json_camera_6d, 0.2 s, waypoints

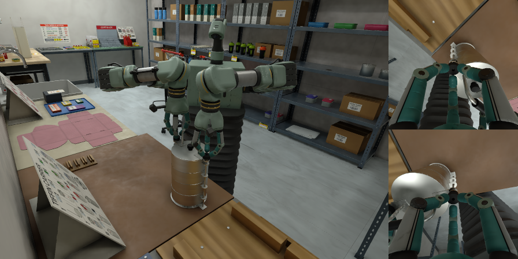R -68 13 883, -4 90 44, 4 -44 90, 20, tips 0 -18 146, 16 9 147, -16 9 147. L 43 72 770, -4 90 44, -88 17 -44, 19, tips 0 18 147, 15 -8 147, -15 -9 147. Base. Camera 1499, 4 -90 -43
{"right": {"position": [-0.068, 0.013, 0.883], "rotation": [-0.999, -0.048, 0.016, 0.035, -0.435, 0.900], "gripper": 0.020, "thumb": [0.000, -0.018, 0.146], "index": [0.016, 0.009, 0.147], "middle": [-0.016, 0.009, 0.147]}, "left": {"position": [0.043, 0.072, 0.770], "rotation": [0.467, 0.401, -0.788, -0.883, 0.175, -0.435], "gripper": 0.019, "thumb": [0.000, 0.018, 0.147], "index": [0.015, -0.008, 0.147], "middle": [-0.015, -0.009, 0.147]}, "base": [0.000, 0.000, 0.000]}

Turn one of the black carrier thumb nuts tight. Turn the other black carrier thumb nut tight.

{"right": {"position": [-0.068, 0.019, 0.886], "rotation": [-0.999, -0.025, -0.029, -0.015, -0.437, 0.899], "gripper": 0.019, "thumb": [0.000, -0.017, 0.147], "index": [0.015, 0.009, 0.146], "middle": [-0.016, 0.008, 0.146]}, "left": {"position": [0.043, 0.078, 0.773], "rotation": [0.509, 0.392, -0.766, -0.860, 0.194, -0.472], "gripper": 0.020, "thumb": [0.000, 0.018, 0.146], "index": [0.015, -0.009, 0.146], "middle": [-0.015, -0.009, 0.147]}, "base": [0.000, 0.000, 0.001]}
